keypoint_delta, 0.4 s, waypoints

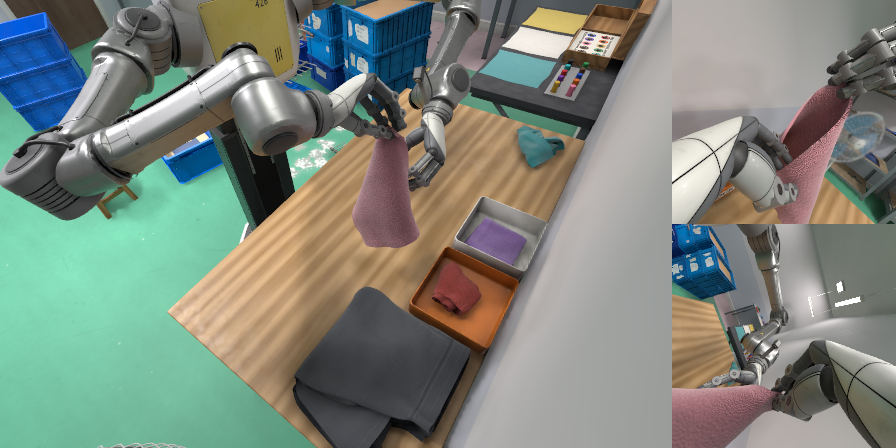R 67 364 501, 72 69 7, 32 -42 85, 0, tips 17 42 135, 27 54 136, 6 54 137, -11 51 132. L 88 505 538, -79 53 -32, -37 0 93, 28, tips 15 -29 134, 25 -72 135, 6 -73 135, -11 -73 131. Base. Camera 1601, -5 78 63, 100 7 0

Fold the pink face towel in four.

R500500500499502496501498504t502519493i496489495m500492496 L512524488493496532483495519t500501500i500499500m500499500r500499500 B500500500
